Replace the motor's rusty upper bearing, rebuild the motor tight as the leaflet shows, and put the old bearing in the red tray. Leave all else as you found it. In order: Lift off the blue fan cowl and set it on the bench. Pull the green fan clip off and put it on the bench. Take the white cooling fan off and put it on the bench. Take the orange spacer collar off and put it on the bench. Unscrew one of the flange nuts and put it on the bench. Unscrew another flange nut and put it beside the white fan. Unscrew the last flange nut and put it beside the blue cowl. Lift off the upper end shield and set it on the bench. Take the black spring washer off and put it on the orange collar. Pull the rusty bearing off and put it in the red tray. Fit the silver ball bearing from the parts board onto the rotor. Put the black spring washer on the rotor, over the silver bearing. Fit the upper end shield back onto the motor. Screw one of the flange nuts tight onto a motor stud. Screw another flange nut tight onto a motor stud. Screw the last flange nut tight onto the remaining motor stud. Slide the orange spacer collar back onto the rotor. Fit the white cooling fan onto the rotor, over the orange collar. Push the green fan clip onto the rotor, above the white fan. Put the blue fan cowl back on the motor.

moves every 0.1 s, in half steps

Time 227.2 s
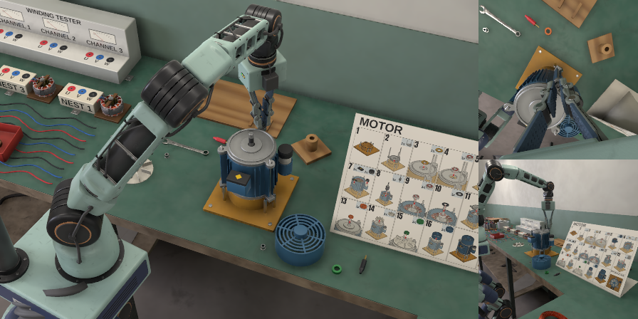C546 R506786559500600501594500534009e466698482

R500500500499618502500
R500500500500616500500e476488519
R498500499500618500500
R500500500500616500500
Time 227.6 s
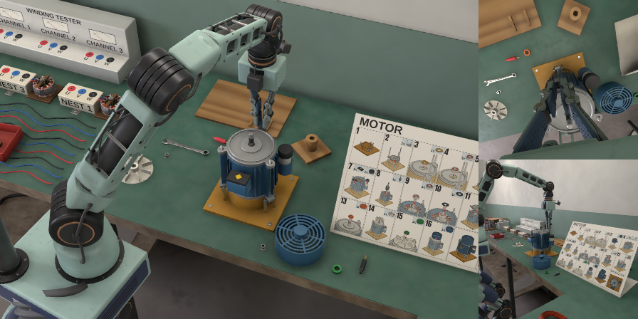C546 R506786559500600501586501449009e460695486

R500500500500618500500
R500500500500618500500e483492516
R500500500500618500500
R498500499500618500500
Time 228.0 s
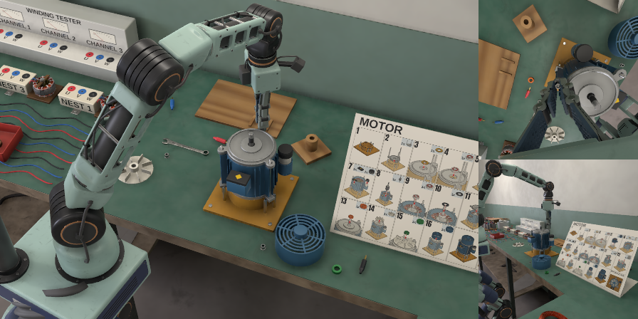C546 R506786559500600501514501401009e456693490

R498500499500618500500
R500500500500616500500
R500500500500616500500e491496513
R498500499500616500500
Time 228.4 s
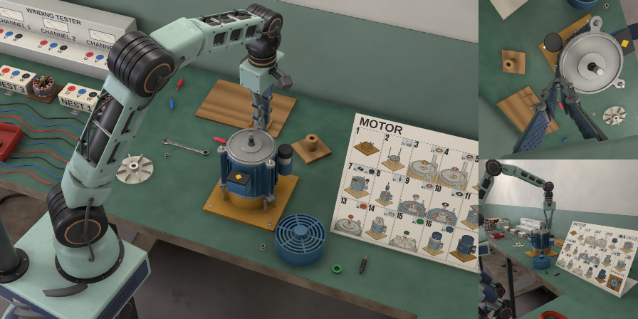C546 R506786559500600501432501427009e452691494

R498500499500602500500
R498500499499584502510
R498500499499548502507
hold
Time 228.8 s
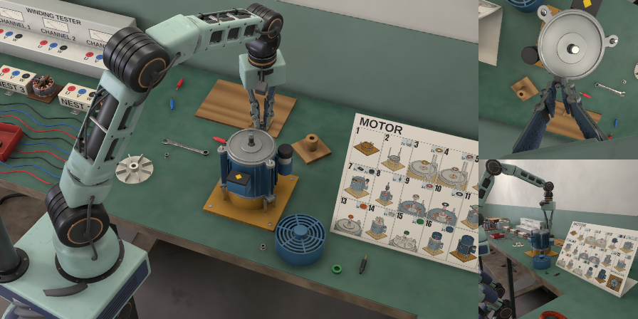C546 R506786559500600501402500479017e450691496

R500500500500502500500
R502500501500494500500
R502500501500464500500
R500500500500432500500
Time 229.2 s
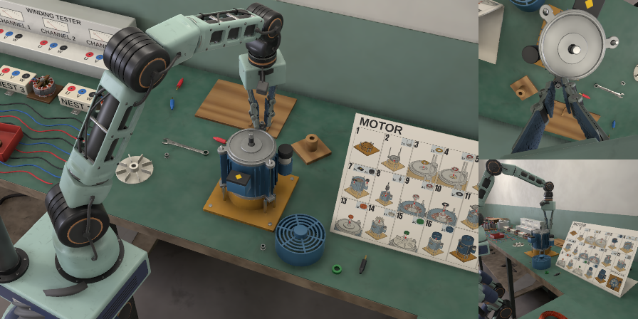C546 R506786559500600501405500468016e450691496

R500500500500406500500e513504484
R500500500500390500500
R501500498500386500500
R500500500500384500500
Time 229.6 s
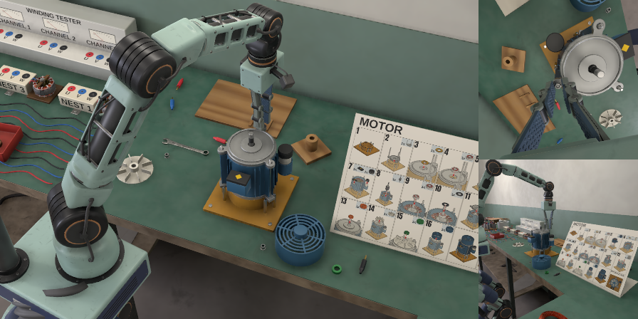C546 R506786559500600500455500411016e453692493

R500500500500384500500e519506481
R502500501500382500500
R501502498500384500500
R500500500500382500500
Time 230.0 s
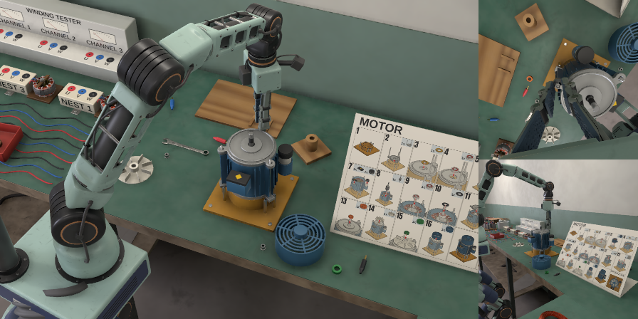C546 R506786559500600500542500409016e457693489

R500500500499384502500e524512481
R500502500499384502500
R500502500500382500500
R500500500500384500500e527514478
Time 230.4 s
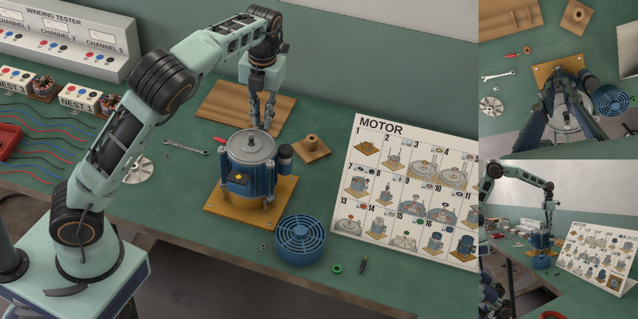C546 R506786559500600500597500475016e462696486

R500500500500384500500
R500500500500384500500
R500500500499384502500e531522480
R500500500499386502500
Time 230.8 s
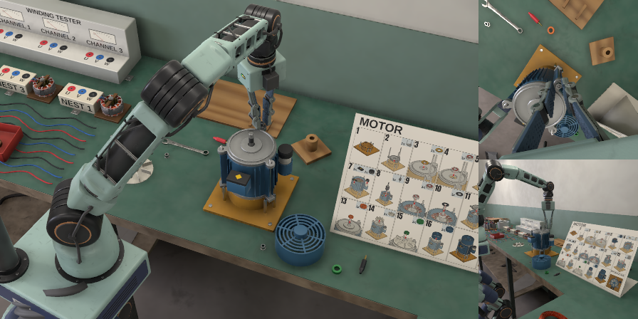C546 R506786559500600500580500560016e468700481

R502502501500400500500
R500500500500416500484e522520484
R500500500500452500500
R500500500500484500500
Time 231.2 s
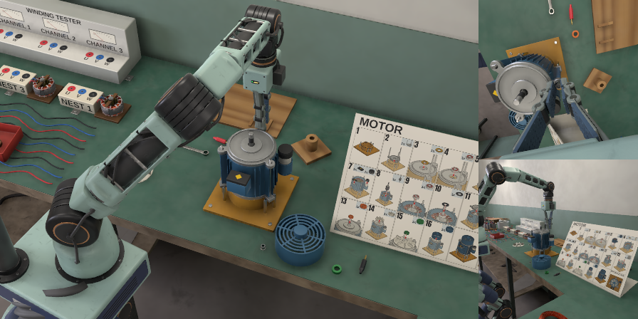C546 R507786559500600500532500595010e473704478

R498500499
hold
hold
R498500499500506500500
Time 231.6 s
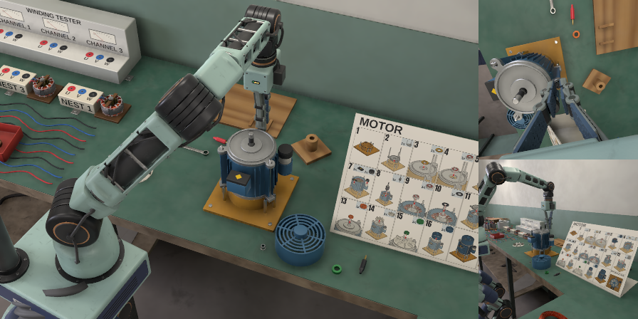C546 R507786559500600500531500595009e473703478

R498500499500536500500
R498500499500570500500
R498500499500594500500
R497500501500610500500e474480518
